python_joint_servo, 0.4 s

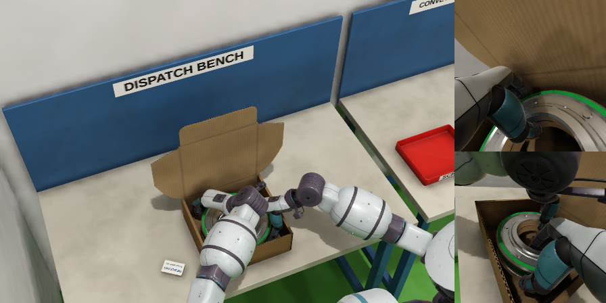R joints 52 8 -52 86 52 -64 8, 639 243 909, -23 25 -94, 65 76 5, 50, tips 21 20 154, 29 90 155, 5 90 155. L joints 52 46 -52 97 10 -88 89, 755 376 910, 16 11 -98, -64 -74 -19, 49, tips 22 -22 153, 30 -91 155, 6 -91 155. Torso joints 550. Base. Camera -406 607 2610, 63 -16 -76, -26 -97 -2
right.servo_j([0.913, 0.135, -0.912, 1.493, 0.908, -1.116, 0.143])
right.gripper.move(0.050)
right.move_thumb(0.021, 0.020, 0.154)
right.move_index(0.029, 0.090, 0.155)
right.move_middle(0.005, 0.090, 0.155)
left.servo_j([0.901, 0.799, -0.901, 1.695, 0.180, -1.540, 1.549])
left.gripper.move(0.049)
left.move_thumb(0.022, -0.022, 0.153)
left.move_index(0.030, -0.091, 0.155)
left.move_middle(0.006, -0.091, 0.155)
torso.move(0.550)
base.move(0.000, 0.000, 0.000)

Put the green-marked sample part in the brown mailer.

right.servo_j([0.901, 0.134, -0.916, 1.476, 0.906, -1.099, 0.132])
right.gripper.move(0.035)
right.move_thumb(0.026, 0.050, 0.148)
right.move_index(0.029, 0.074, 0.151)
right.move_middle(0.006, 0.081, 0.152)
left.servo_j([0.889, 0.791, -0.911, 1.680, 0.162, -1.524, 1.563])
left.gripper.move(0.034)
left.move_thumb(0.024, -0.050, 0.147)
left.move_index(0.029, -0.072, 0.150)
left.move_middle(0.006, -0.081, 0.151)
